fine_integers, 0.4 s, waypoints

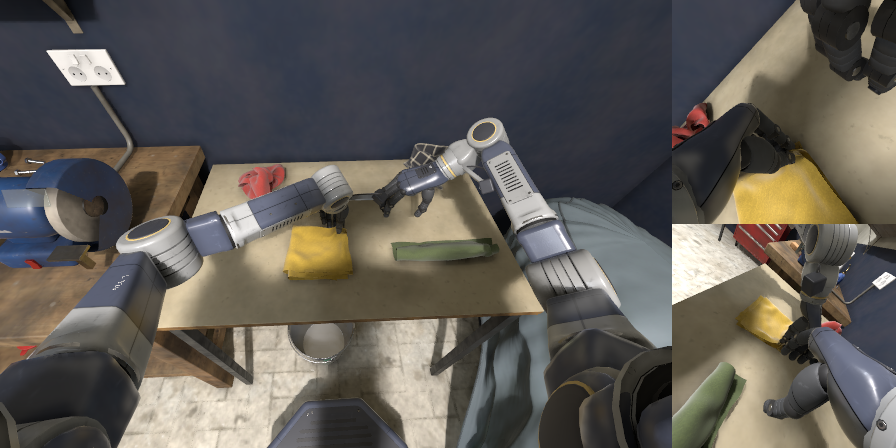R 554 -196 908, -1 17 -99, -4 98 17, 69, tips 15 4 125, 21 89 125, 4 89 125, -12 90 122, -28 92 108. L 580 -40 830, -13 2 -99, -99 10 13, 0, tips 14 -38 126, 22 -52 126, 5 -53 126, -13 -47 121, -27 -49 109. Base. Head -3 50. Camera 112 -5 1403, 64 -3 -77, -5 -100 0
55443,-19587,90753,635,-31191,-2674,6944,1491,446,12455,2100,8886,12548,399,8894,12510,-1235,9012,12186,-2778,9155,10835,58015,-3989,82980,20422,-22632,-1541,0,1429,-3761,12600,2157,-5235,12625,451,-5264,12598,-1266,-4693,12125,-2718,-4892,10910,0,0,0,-543,8716

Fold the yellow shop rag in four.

55437,-19565,90762,634,-31191,-2669,6984,1515,468,12452,2095,8974,12538,398,8912,12510,-1239,8993,12187,-2781,9116,10807,58385,-3986,83022,20238,-22427,-1942,2028,1531,-2627,12434,2061,-6631,12538,437,-6553,12478,-1276,-6591,12218,-2829,-7187,11011,-11,16,2,-548,8715
